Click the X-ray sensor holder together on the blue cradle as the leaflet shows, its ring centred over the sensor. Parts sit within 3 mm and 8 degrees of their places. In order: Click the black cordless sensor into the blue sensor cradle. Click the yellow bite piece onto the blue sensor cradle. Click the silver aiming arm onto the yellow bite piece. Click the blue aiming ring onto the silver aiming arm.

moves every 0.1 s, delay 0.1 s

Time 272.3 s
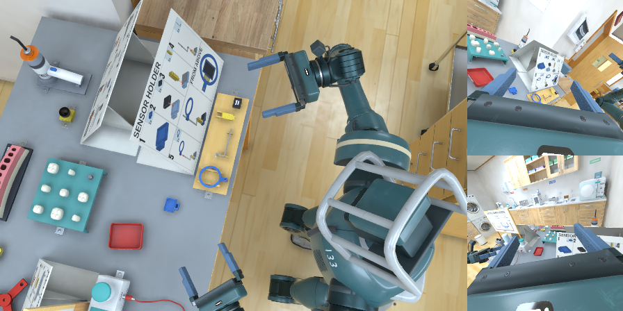C574 R509728353404506473473499596110e575790404 L479775266454508588580460545110e533821170

hold
R500497500 L500497500
R500490500e500490500 L500490500e499491500
R500482500e500482500 L500482500e500482500
R500478500e500478500 L500477500e500478500
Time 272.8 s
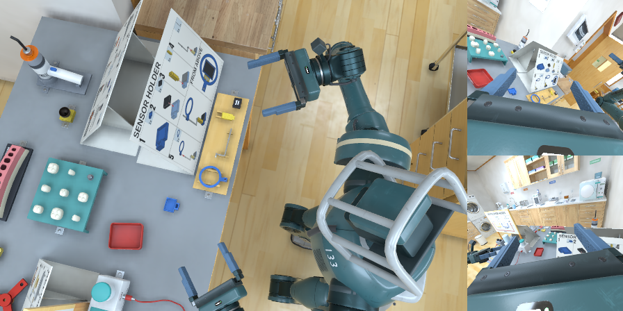C574 R509725353404506473473499596110e575788405 L478772266454508588580460545110e532819170

R500479500e500478500 L500478500e500478500
R500483500e499483499 L500483500e503480499
R500490500e499492499 L500491500e504489499
hold
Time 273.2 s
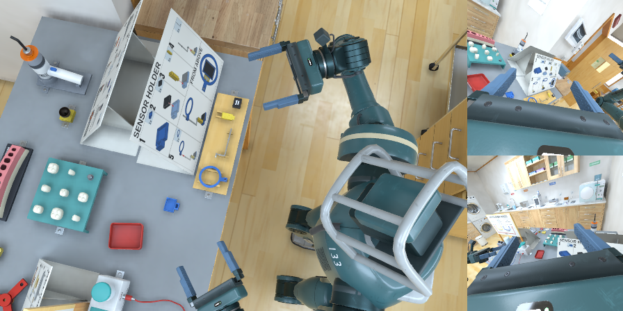C574 R509717353404506474473499596110e575779405 L478764266454508588580460545110e532810170

R500500500
hold
hold
hold
B500500497
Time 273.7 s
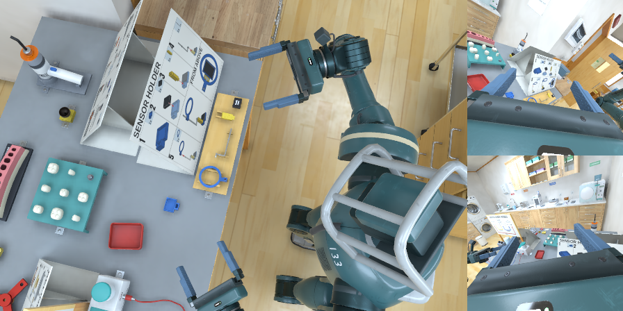C574 R509717353404506473473499596110e575778404 L478763266454508588580460545110e533809170

B500500490
B500500480
B500500470
B500500461
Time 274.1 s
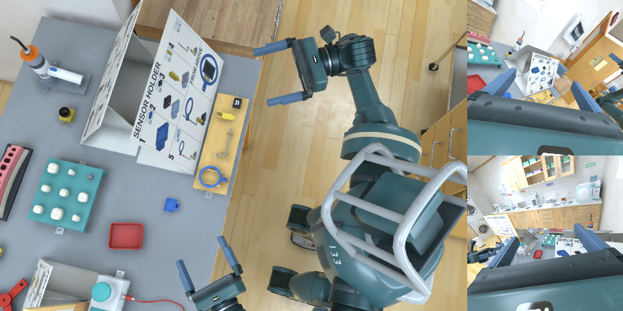C574 R513717356403506478477499597110e579778405 L478763271458508590582460542110e530809171

B500500453
B500500446
B500500439
B500500433
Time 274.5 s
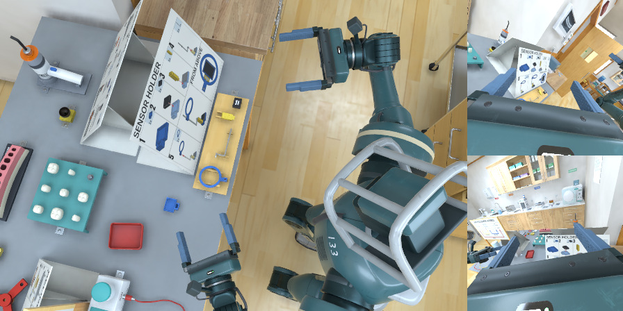C574 R526717366400506492492499600110e597778404 L479763287472508596587460529110e516809180

B500500428
B500500424
B500500422
B500500420
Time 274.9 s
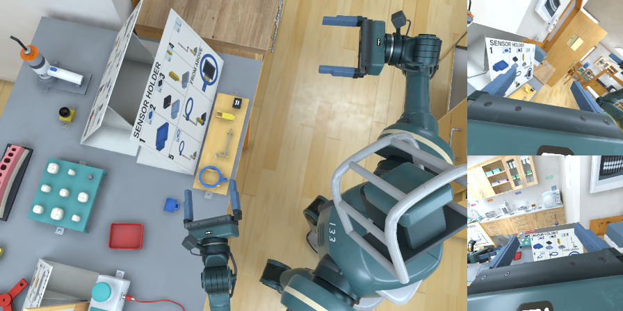C574 R548717376401506514514499599110e625778399 L485763310494508599591460509110e498809197

B500500419
B500500419
B500500421
B500500424
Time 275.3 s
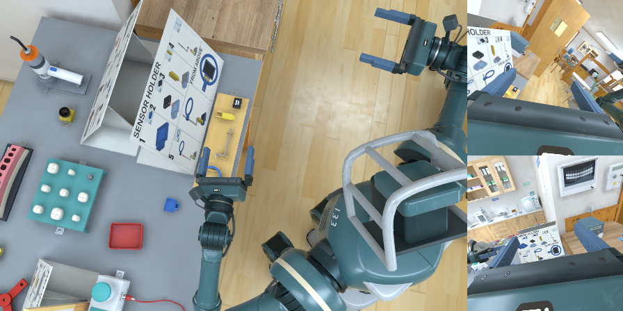C574 R575717382408506538538499592110e655778385 L497763333518508598591460487110e483809220

B500500428
B500500433
B500500439
B500500446
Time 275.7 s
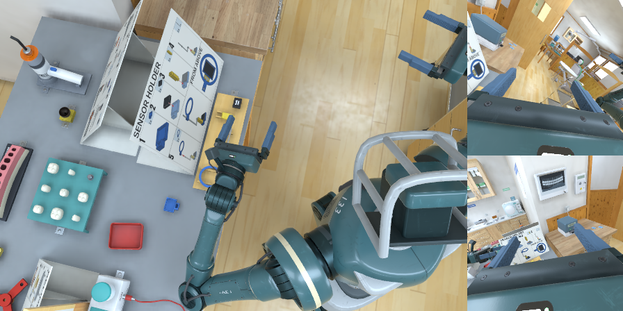C574 R598717382418506557557499582110e678778367 L512763350538508592586460468110e474809244

B500500454
B500500462
B500500470
B500500480
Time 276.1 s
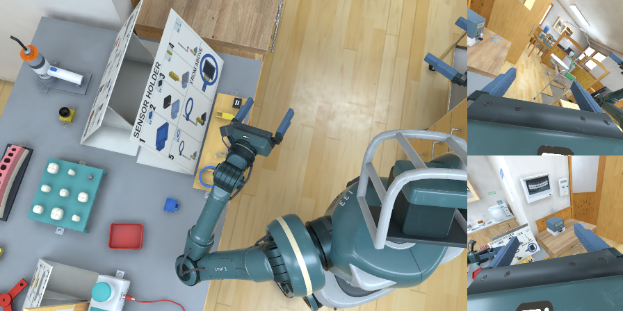C574 R613717379426506567567499574110e691778353 L523763359550508586581460456110e471809261

B500500490
hold
hold
hold
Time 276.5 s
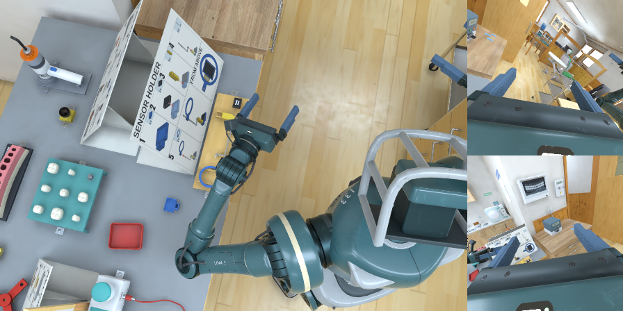C574 R616717378428506569569499572110e694778349 L526763361553508585580460454110e470809265

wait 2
L501501501499500499500
L502502503498501498500
L504505506496502496500
L507508508493502494500
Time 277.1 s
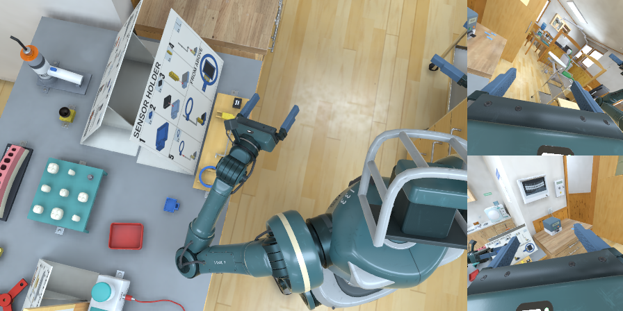C574 R616717378428506569569499572110e694778349 L526764361553508584579458454110e471809266

L511511511490503492500e501500515
L515514513487504490500e501498519
L518517515484505489500e502499522
L522519516482506489500e503498526
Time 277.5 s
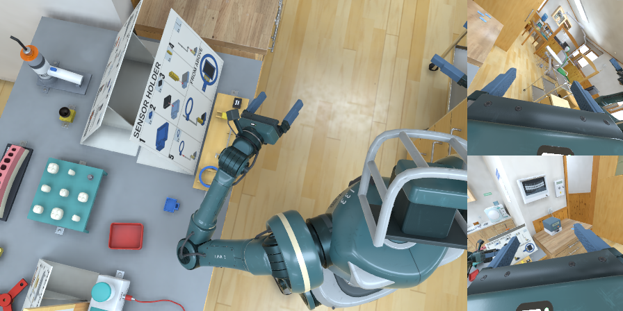C574 R616717378428506569569499572110e694778349 L530767365557513581573446457110e471810272

L527522517480506490500e504497530
L532525516477506491500e504495533
L535528515475506492500e505492535
L537530512473505494500e505489536
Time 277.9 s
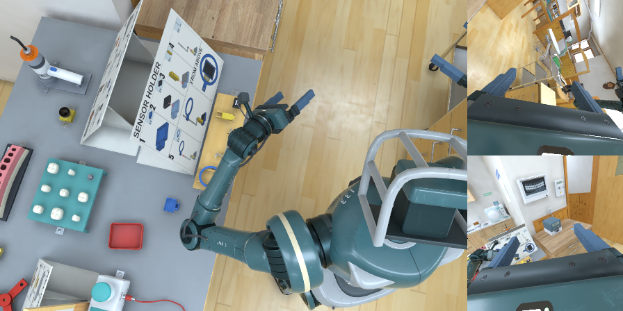C574 R616717378428506569569499572110e694778349 L540776372566525571559425471110e473808285

L538533510471504497500e506485537
L538537507470503500500e507481538
L535540504470501504500e508478539
L528542502471499508500e509476538
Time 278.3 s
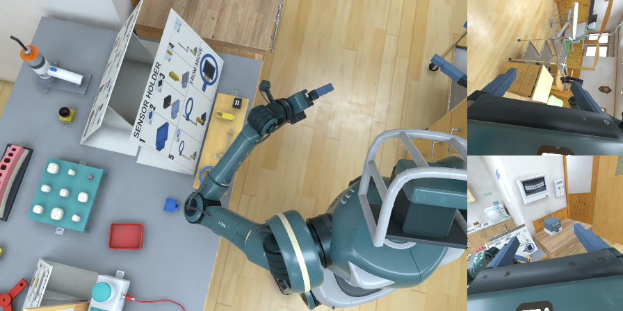C574 R616717378428506569569499572110e693778349 L558793378573548548552415506110e476802301

L520543501472496512500e509472536
L511544501474493516500e511469535
L502542502476490518500e511467532
L491539503479487520500e511465529
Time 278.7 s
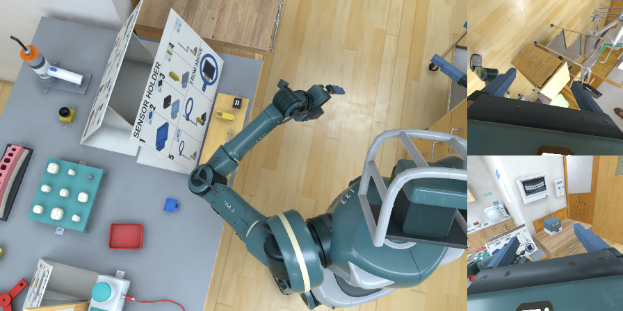C574 R616717378428506569569499572110e694778349 L567812378560576526564435542110e480791317

L480535506483484523500e512464526
L472530508486482524500e512464522
L465522510490481523500e512464519
L460515513493481523500e511465515
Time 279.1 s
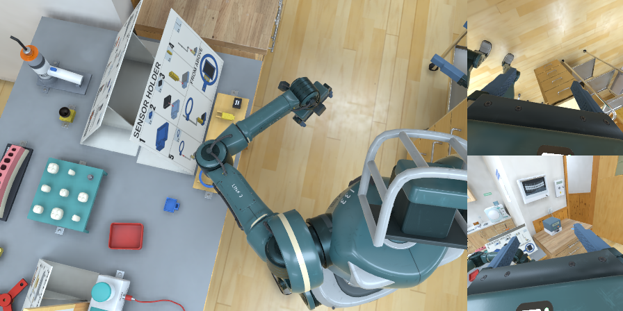C574 R616717378428506569569499572110e694778349 L560827381527596513566472570110e486776328

L457508514496481522500e512468513
L457502514499481521500e510472509
L459497514501482519500e511476508
L462493513503484516500e509476507
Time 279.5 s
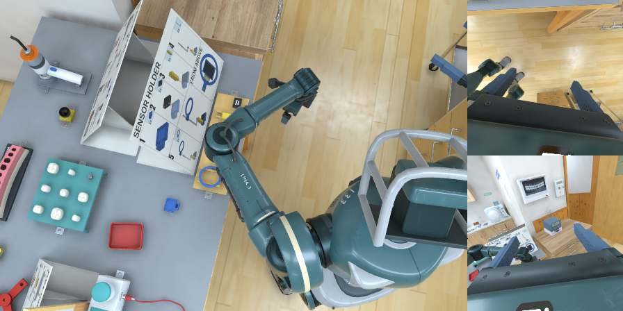C574 R616717378428506569569499572110e694778349 L541832387491599509547496588110e490762334

L467491511503487514500e508478504
L474491508503490511500e505485502
L481492506502492508500e505490502
L487495504502495505500e503492501
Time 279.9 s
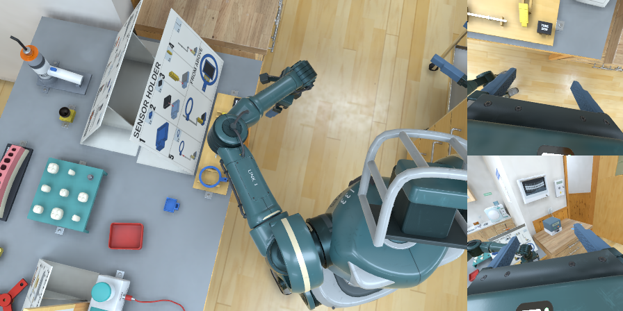C574 R616717378428506569569499572110e693778349 L526828391468594509528500596110e494753336

L495497502501498503500e503496501
hold
hold
L500500500
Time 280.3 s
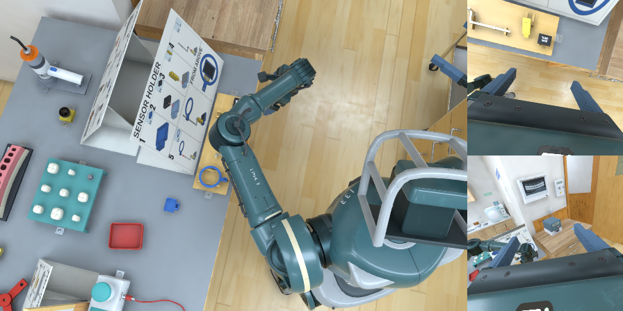C574 R616717378428506569569499572110e694778349 L523827393463592509523500597110e495751336

L500500500500500500460
L490504501500500499460
L475509502500500499460
L462514503500500500460
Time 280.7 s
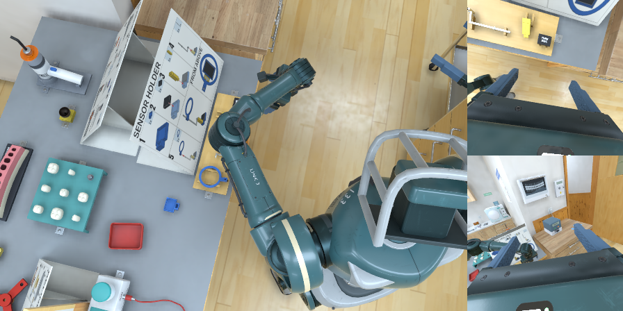C574 R616717378428506569569499572110e694778349 L522827393463593509523500597098e494752335

L456519504500500500467
L459522504
L467522503501499500500
L477521502
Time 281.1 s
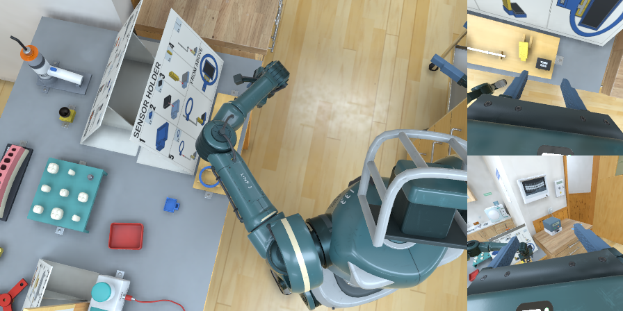C574 R616717378428506569569499572110e694778349 L504835394464593508523500597062e486756331

L486519501
L493515501
L497510501
L500506500
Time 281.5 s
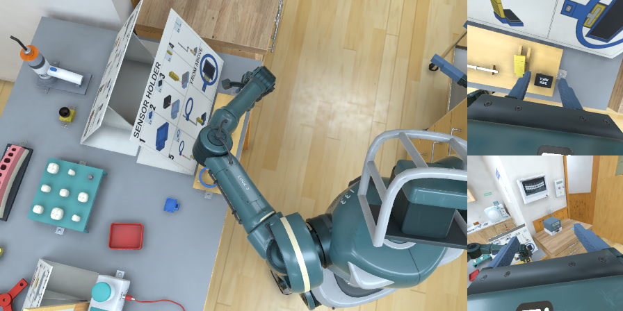C574 R616717378428506569569499572110e694778349 L497843395464593509523500597056e484760330

hold
hold
hold
L500499499
L500498499500500500460
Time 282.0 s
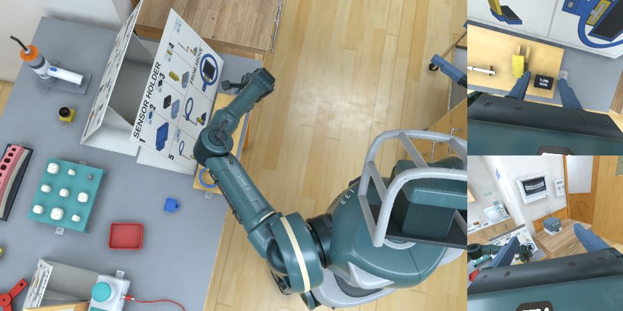C574 R616717378428506569569499572110e694778349 L497844395464593509523500597056e485761330

L500498499500500500460
L500499499500500500460
L500500500500500500460
hold
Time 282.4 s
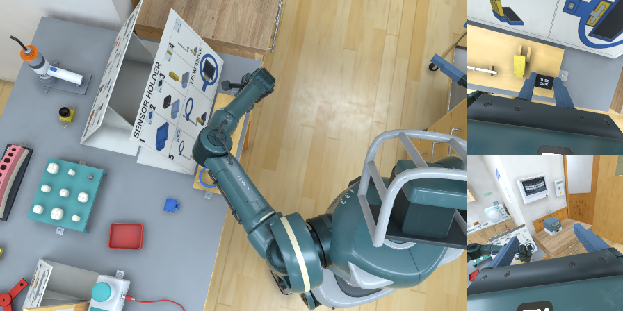C574 R616717378428506569569499572110e694778349 L497844394464593509523499597035e484761330

hold
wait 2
L500493500
L499485498
L493480489
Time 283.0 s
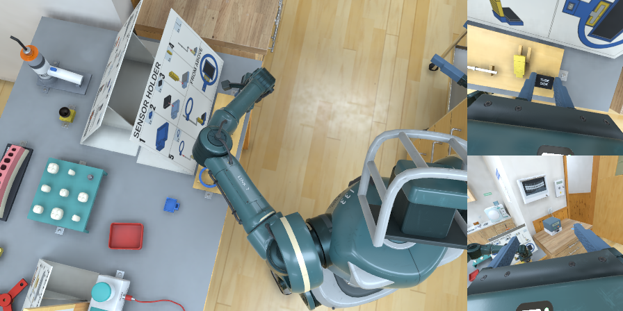C574 R616717379428506569569499572110e694778349 L497843394463593509523500597035e484760330

L487480477
L480485466499500498500
L476492458498500495500e464486465
L474496455497500493500
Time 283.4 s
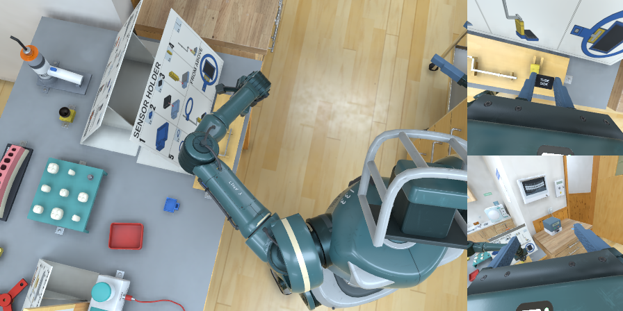C574 R616717378428506569569499572110e694778349 L492835385464593509523499597035e474754322

L475497454496500492500
L476498453496500491500
L476498453497500492500
L476499453498500494500
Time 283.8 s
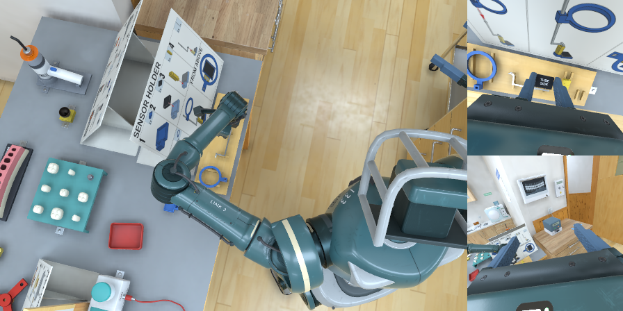C574 R616717379428506569569499572110e693778349 L482833365476597505523501597035e459751303

L476500453498500496500
L475501453
L475502453500500501500
L475503453501500504500
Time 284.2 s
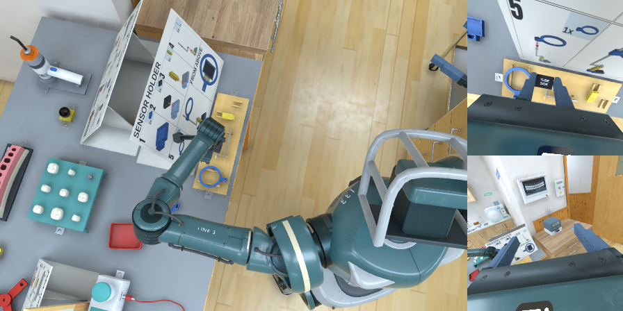C574 R616717378428506569569499572110e693778349 L473833347483598503523501597035e451752280

L475504453501500506500
L475506453501500508500
L476507454502500509500
L479506459503500509500
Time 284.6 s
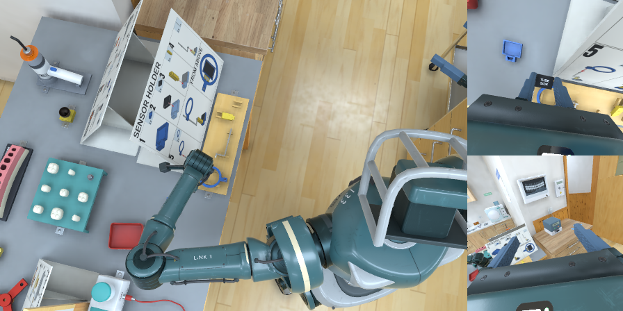C574 R616717378428506569569499572110e693778349 L461835324475597505523501597035e450756255

L483506466502500507500
L488508478501500505500
L493510488501500504500
L497507495
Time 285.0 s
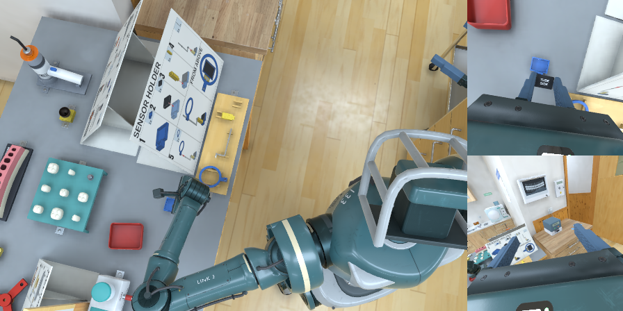C574 R616717378428506569569499572110e694778349 L454837310466594508524500597035e455759238

hold
hold
L493501500
L486503500500499500500
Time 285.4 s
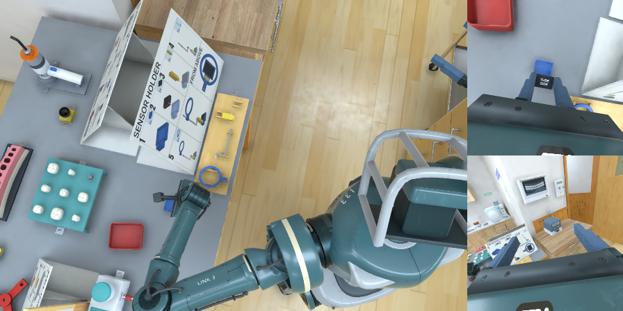C574 R616717378428506569569499572110e694778349 L453839309463593509524500597035e455759237

L485505500
L487507500500499501500
L492508500
L496508501
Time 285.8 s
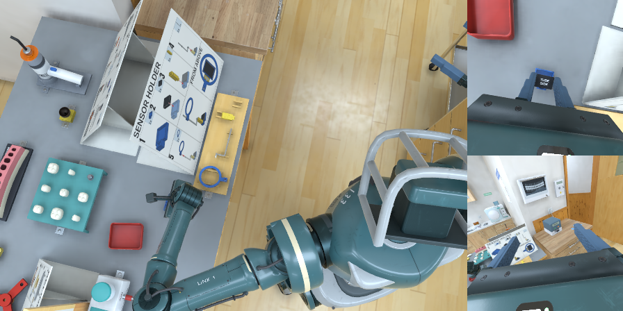C574 R616717378428506569569499572110e694778349 L447841308463593508523500597035e455759237

L498508501
L499507500
L500506500
L500506500
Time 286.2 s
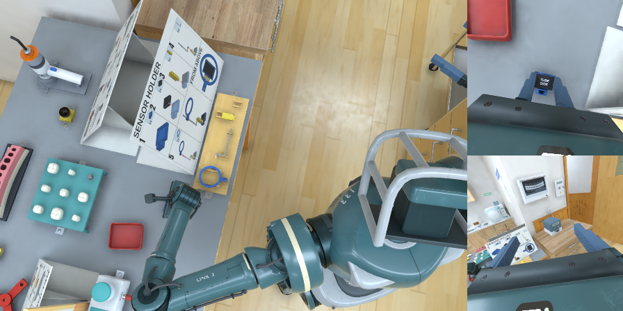C574 R616717378428506569569499572110e694778349 L446845309463592508522500597035e454759239

L500504500
hold
hold
L500500500500500499510
L500499500500500499507
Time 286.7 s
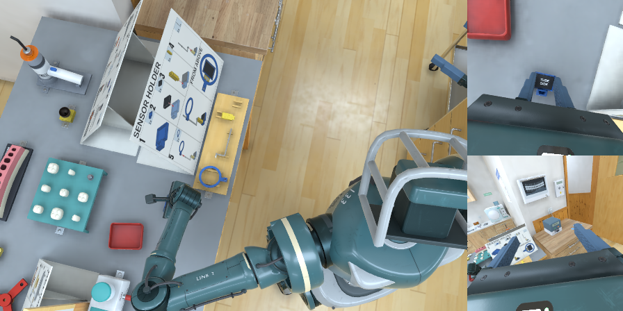C574 R616717378428506569569499572110e694778349 L446846309463592509522500597035e454759240

L500498500
hold
hold
L500500500500500500460
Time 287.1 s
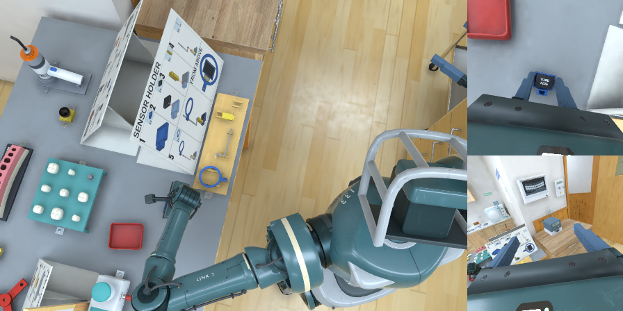C574 R616717378428506569569499572110e694778349 L446845309463593509522500597042e454759239

L500500500500500500460
L500500500500500500490
L500500500500500500490
L500501500500500500490
L499503500
L499506500
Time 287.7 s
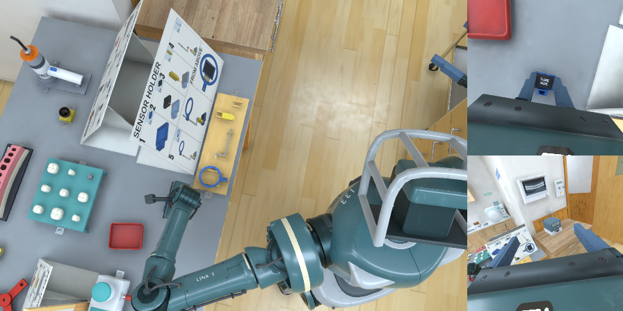C574 R616717378428506569569499572110e694778349 L446846309463593509522500597035e454759239

L498509500
L498511500
hold
L498510500
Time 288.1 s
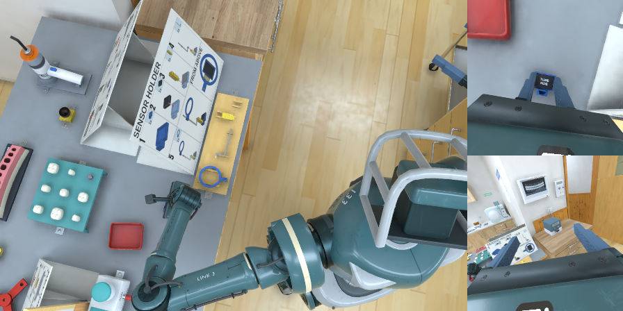C574 R616717378428506569569499572110e693778349 L446846309463592509522500597035e454758240

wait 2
L499504500
L500499500
L500494500
L500490500
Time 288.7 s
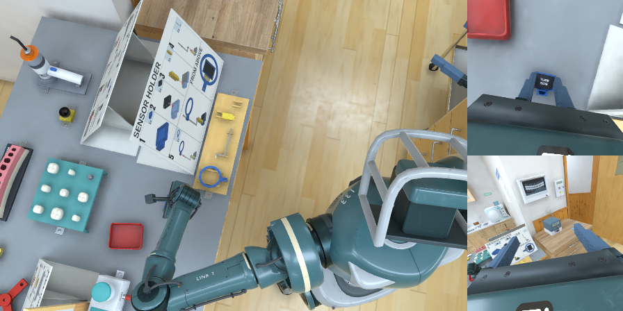C574 R616717379428506569569499572110e694778349 L446846309463593508522500597035e454759240

L501492499
hold
hold
hold
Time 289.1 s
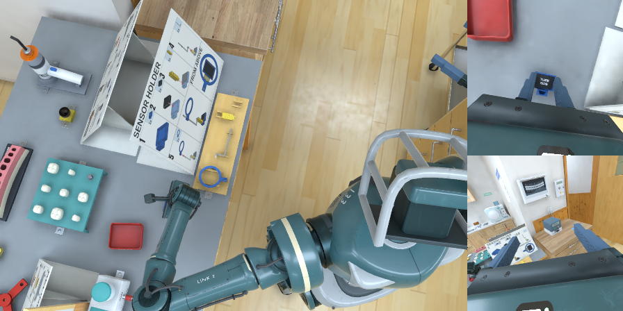C574 R616717378428506569569499572110e694778349 L446843308463593509522500597035e455759238

L500504501
L500507501
L500507500
L500505499
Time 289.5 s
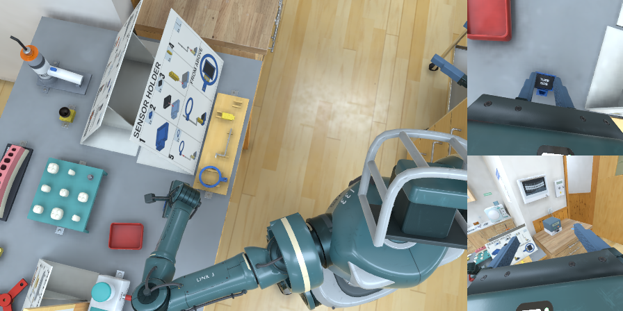C574 R616717378428506569569499572110e694778349 L446845309463593509522500597035e454759239

hold
L500501500500500500511
hold
hold
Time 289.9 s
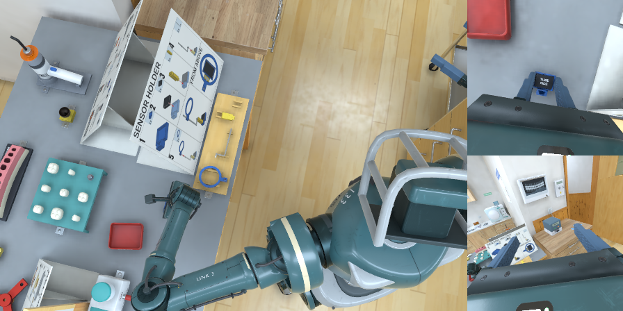C574 R616717378428506569569499572110e694778349 L446846309463593509522500597043e454759239

hold
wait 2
L502492500
L505484501501500498500
L513479509502501495500
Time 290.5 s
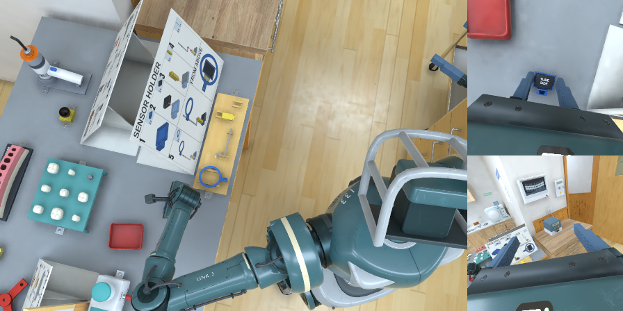C574 R616717379428506569569499572110e694778349 L446845309463593509522500597046e454758239

L520477519503501492500
L528481531503502488500
L532487540503502486496
L533490545503501486500
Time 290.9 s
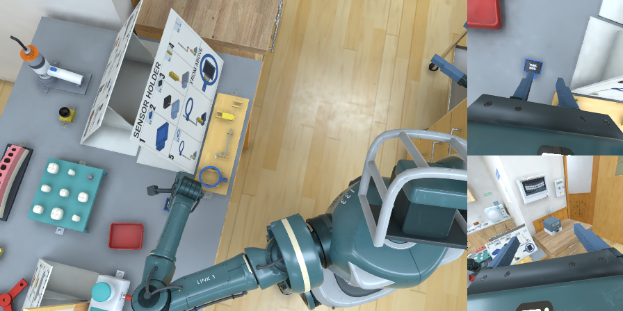C574 R616717378428506569569499572110e694778349 L454836316475596513524493597046e454758240

L532491546502500485500
L530492547501499485500
L529492547500498486500
L528492547498497487500e501493551
